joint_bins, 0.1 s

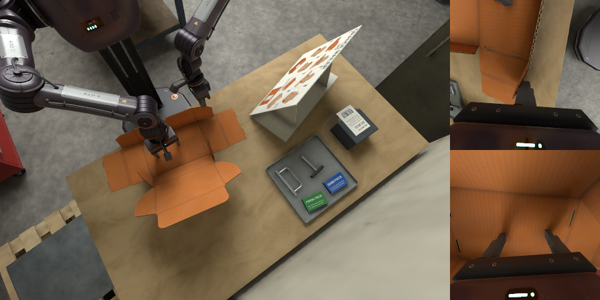R joints 97 10 -119 76 -64 14 157, 527 -44 895, 1 0 -100, 0 -100 0, 83. L joints 102 47 -117 120 -61 -21 64, 466 170 932, 37 -3 -93, -93 7 -37, 0. Torso joints 760. Base. Camera 906 -23 1786, -26 18 -95, 55 83 1

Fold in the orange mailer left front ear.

128 129 128 130 128 127 129 195 128 116 133 113 119 148 128 0 128 128 128 128
